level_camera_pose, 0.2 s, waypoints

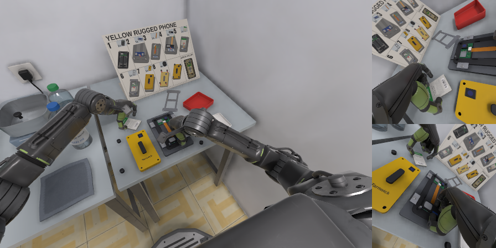R -33 524 377, -1 100 1, -48 -2 88, 10, tips 17 28 106, 18 63 107, 6 43 71, -10 40 63, -21 39 58. L -238 515 462, 0 100 0, -27 0 -96, 39, tips 15 -10 115, 15 -83 116, 7 -44 74, -10 -41 66, -21 -39 60. Base. Head -23 49. Camera 537, 0 76 66, 100 0 0
R492631344499600501452498588010t500500500i500500500m500500500r500500500l500500500 L441629365500600500473500404039t500500500i500500500m500500500r500500500l500500500 B500500500 E500500

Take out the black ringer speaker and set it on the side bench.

R492631344499600501452498588000t501508498i501492498m500500498r500501499l500501498 Lr500500499
